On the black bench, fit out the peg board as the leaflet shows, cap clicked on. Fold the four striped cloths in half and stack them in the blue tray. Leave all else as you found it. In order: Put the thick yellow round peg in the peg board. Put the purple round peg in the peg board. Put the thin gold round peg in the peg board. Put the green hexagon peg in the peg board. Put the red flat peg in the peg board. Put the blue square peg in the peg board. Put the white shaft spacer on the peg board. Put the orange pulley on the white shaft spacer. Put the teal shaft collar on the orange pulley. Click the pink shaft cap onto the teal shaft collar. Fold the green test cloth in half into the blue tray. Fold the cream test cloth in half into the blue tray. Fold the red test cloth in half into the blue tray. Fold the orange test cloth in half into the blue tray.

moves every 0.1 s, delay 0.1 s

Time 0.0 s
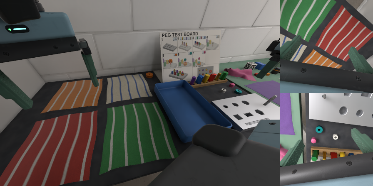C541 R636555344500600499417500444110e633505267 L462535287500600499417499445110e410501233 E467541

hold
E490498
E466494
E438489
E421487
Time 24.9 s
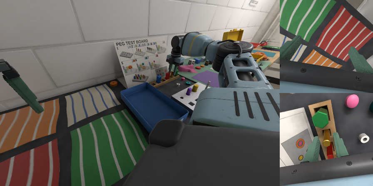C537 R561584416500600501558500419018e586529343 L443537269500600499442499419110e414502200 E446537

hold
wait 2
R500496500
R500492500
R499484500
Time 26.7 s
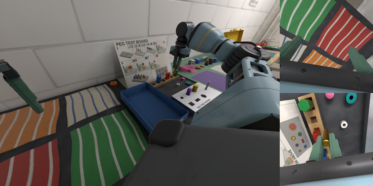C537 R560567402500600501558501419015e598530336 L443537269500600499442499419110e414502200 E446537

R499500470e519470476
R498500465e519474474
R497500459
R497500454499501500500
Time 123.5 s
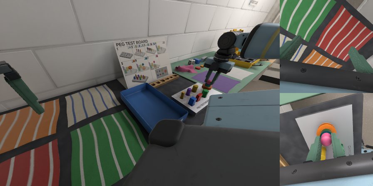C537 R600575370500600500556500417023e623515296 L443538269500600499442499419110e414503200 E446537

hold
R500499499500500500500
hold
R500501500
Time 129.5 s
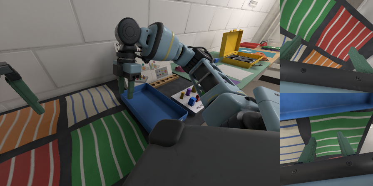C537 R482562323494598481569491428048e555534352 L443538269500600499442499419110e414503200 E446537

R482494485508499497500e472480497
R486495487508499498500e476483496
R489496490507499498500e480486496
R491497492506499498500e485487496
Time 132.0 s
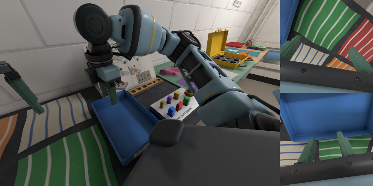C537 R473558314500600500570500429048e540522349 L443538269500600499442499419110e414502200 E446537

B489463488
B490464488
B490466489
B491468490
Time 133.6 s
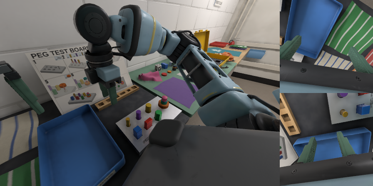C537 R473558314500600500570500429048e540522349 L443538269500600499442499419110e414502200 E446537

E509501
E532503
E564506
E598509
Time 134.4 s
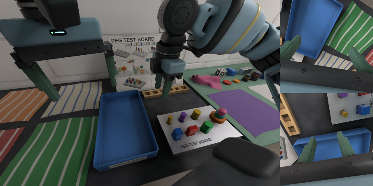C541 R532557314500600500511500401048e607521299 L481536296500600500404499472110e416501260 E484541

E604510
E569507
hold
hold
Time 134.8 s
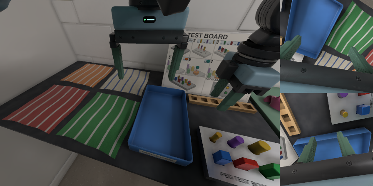C543 R561556297500600500475500403048e625520256 L507535299499600500400499508110e433500288 E505543

hold
hold
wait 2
R500500500500500500503 L500500500500500500460
R498500500 L498501501500501500460
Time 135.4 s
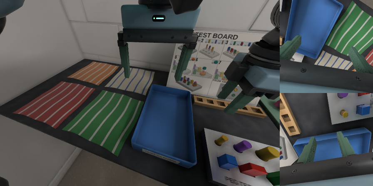C543 R562556296500600500473500404048e626520254 L508535299499600500400499510110e434500289 E506543

R496501500 L496502501500503500460
R492501501 L493503502500506500460
R488501501 L490505504500509500470
R483502502500501500500 L485507505500512500500
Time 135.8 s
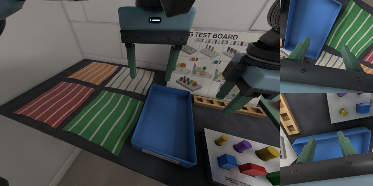C543 R560556296500600500473500404051e624520256 L506536300499600500401500516059e431502290 E506543

R479503502 L482509506500514500500
R477503503500501500500 L480509506500516500500
R477503502500501500500 L480510506500517500500
R477503502500501500500 L480510506500517500500
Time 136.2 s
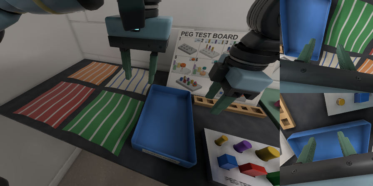C543 R551558297500600500472500404051e618518262 L498540302500600500407500537050e424507292 E506543

R476503502e484495513 L480510507500517500500
R476503503500501501500e483494512 L479510507500517500500
R476503503e483495512 L479510507500517500500e481509499
R476504502500501500500 L480510507500517501500e481508498
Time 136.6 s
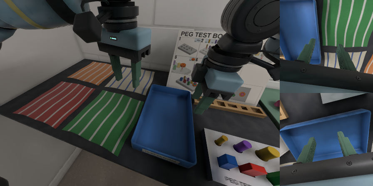C543 R541559298500600500471500404051e610516268 L489544305500600500420500560050e415512292 E506543

R476503502500501500500 L480510507500517501500e480505496
R477503502500501500500 L479510506500517500500e479503494
R477503502500501500500 L479509506501517500500e480504494
R476504502 L480510506500517500500e482508496
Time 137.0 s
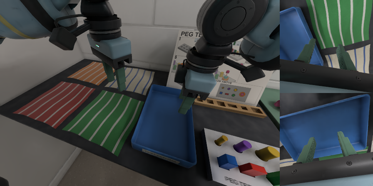C543 R530560298500600500469500405051e602515273 L481549308500600500438500578050e407514290 E506543

R476503503500501500500 L480510507500517500500e483511497
R476503503 L479510507500517500500
R477503502500501501500 L479510506500517500500
R477503502500501501500 L480510507500517500500e483506493
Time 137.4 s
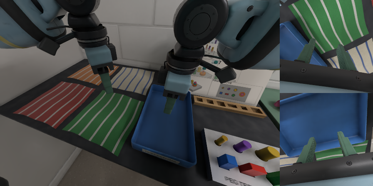C543 R520562299500600500468500405051e593515278 L472553310500600500460500592050e399520289 E506543

R476503502500501500500 L480510507500517500500e483499490
R476503502 L480509506500516500500
R476503503500501500500 L480509506501517500500
R477504503 L480510507500517501500
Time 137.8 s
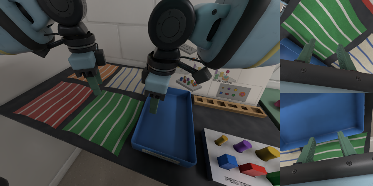C543 R510563300500600500467500406051e584514281 L463557313500600500484500599050e392521285 E506543

R477504502500501500500 L480510507500517501500
R477503502e479498504 L480510507500517500500
R477503502500501500500e480498503 L480510506500517500500
R479504502e481500503 L482511505500517500500
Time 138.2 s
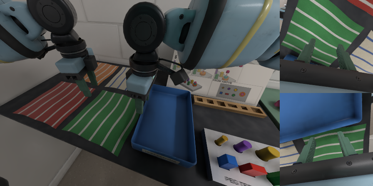C543 R500565301501600500465500406051e574514283 L454562316500600500510500600050e386526283 E506543

R482506502500501501500 L485511505501516500500
R486506502 L488510505501514500500
R489507501500501500500 L490509503500512500500
R490510500 L491513503500507500500
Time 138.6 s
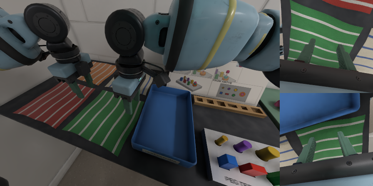C543 R493567302500600500464500407051e568516284 L448566318500600500532500595050e382530280 E506543

R489513501 L491517503500503500500
R492517501 L493520502
R496521501 L496522501e495507497
R499522500 L499522501e496505498
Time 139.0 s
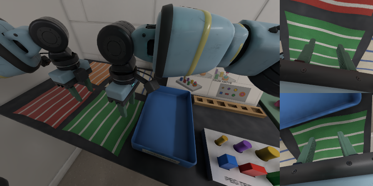C543 R489574302500600500464500407051e565519286 L445574319500600500537500593050e380534279 E506543

R499521500 L500521501
R500517500 L500516500
R500511500e500503501 L500511500
Re499499500
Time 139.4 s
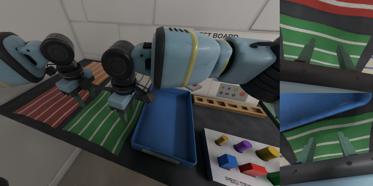C543 R489581302500600500464500407051e565523287 L445581319500600500537500593050e379536278 E506543

L500502500
hold
hold
R499504500 L500503500
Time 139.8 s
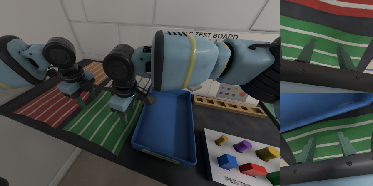C543 R489582302500600500464500407051e565522287 L445582319500600500537500593050e379536278 E506543

R498508500 L499508500
R497512501501500499500 L499513500
R496514501 L499515501499500500500
R497512500 L500513500
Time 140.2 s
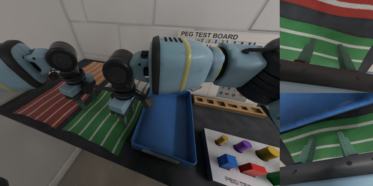C543 R487587302501600500464501407051e563525287 L444587319500600499537500593050e379538278 E506543

R499509500 L500509500
R500507500 L500507500
R500506500 L500507500
R500505500 L500506500
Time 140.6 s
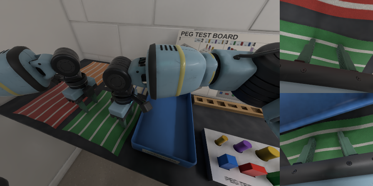C543 R487590302501600501464501407051e563527288 L444591319500600499537501593050e379540278 E506543

R500505500 L500504500
L500502500
hold
R500501500500500500497
L500502500
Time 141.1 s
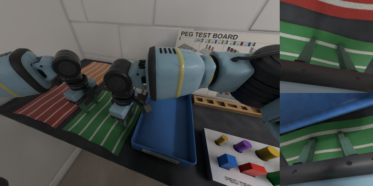C543 R487591302501600501464501407051e563527288 L444591319500600499537501593050e379540279 E506543

hold
hold
R500501501500500500494 L500502500500500501494
hold
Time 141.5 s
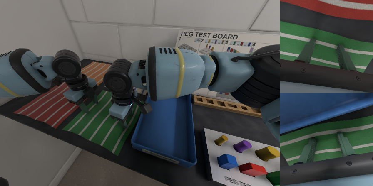C543 R487591302501600501464501407043e563527288 L444591320500600500537501593045e379540279 E506543

R500501501500500500494 L500502500499500500494
hold
R500501500500500499494 L500502500500500500494
hold
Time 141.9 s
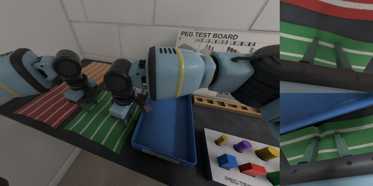C543 R487591302501600500464501407032e563527288 L444591320500600500537501593034e379540279 E506543

R500501500500500500494 L499502499499500500494
hold
R500501501500500500494 L500502500500500500494
hold
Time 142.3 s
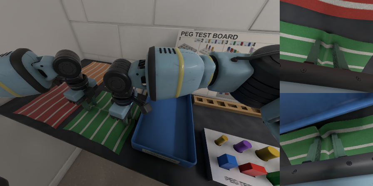C543 R487591302501600500464501407020e563527288 L444591320500600499537501593023e379540279 E506543

R500501500500500500494 L499502500499500500494
hold
R500501501500500500495 L500502500500500500494
hold
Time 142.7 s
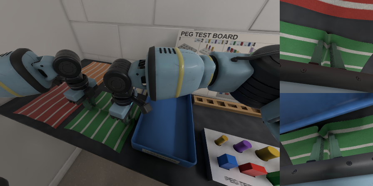C543 R487591302501600500464501407010e563527288 L444591320500600499537501593012e379540279 E506543

R500501500500500500497 L500502500500500500496
hold
R501502501500500500497 L500502500499500500497
hold
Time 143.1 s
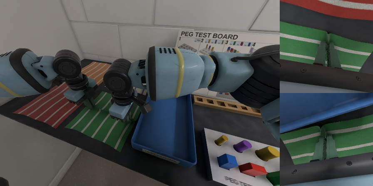C543 R487591302501600500464501407003e563528288 L445591320500600499537501593003e379540279 E506543

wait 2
L499502500500500500497
R501501501500500499504
hold
L499502500499500501504
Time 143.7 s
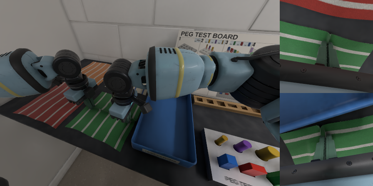C543 R487591302501600500464501407003e563528288 L444591320500600499537500593002e379540279 E506543

hold
hold
L500502500500499500500
hold
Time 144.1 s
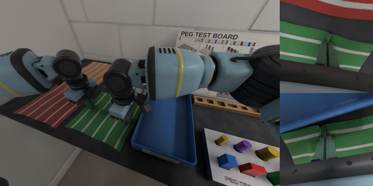C543 R487591302501600500464501407003e563527288 L444591320500600499537501593002e379540279 E506543

L499502500500500500500
hold
hold
R500497500 L499498500
R500493500 L500493500
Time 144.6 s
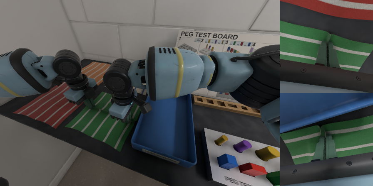C543 R487591302501600500464501407003e563527288 L444591320500600499537501593002e379540279 E506543

R500487500e501491498 L500487500
R500483500e502488497 L500483499
R500481500 L500481500
R500482500 L500482500
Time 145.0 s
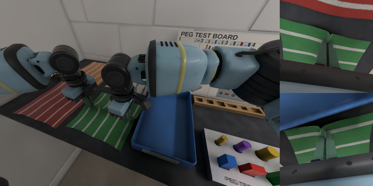C543 R487585302501600500464501407003e563523287 L444586319500600499536501593002e379538279 E506543

R500481500 L500481500
R500481500 L500482499
R500481500 L500481500e501490501
R500482500 L500482500e502489500
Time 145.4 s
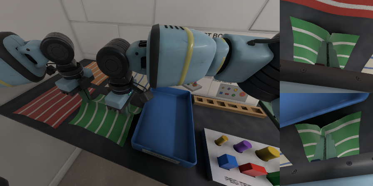C543 R487577302501600500464501407003e562520286 L444578319500600499536501593002e380534279 E506543

R500482500 L500482500
R500482501 L500482500
R500482500 L500482500
R500481500 L501481499
